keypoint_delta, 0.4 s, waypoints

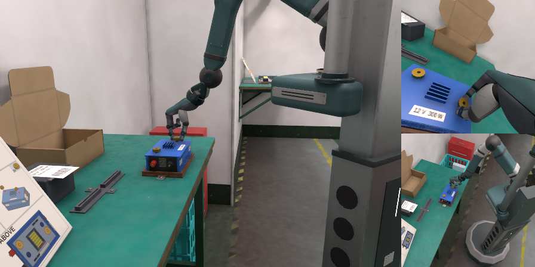R -91 292 1064, -7 99 -15, -89 0 45, 13, tips 16 23 125, 16 57 127, 7 45 63. Base. Camera 376, 0 26 97, 100 1 0

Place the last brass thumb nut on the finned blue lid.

R500500500504500498496500502t500497500i500504499m500500500 B500500500
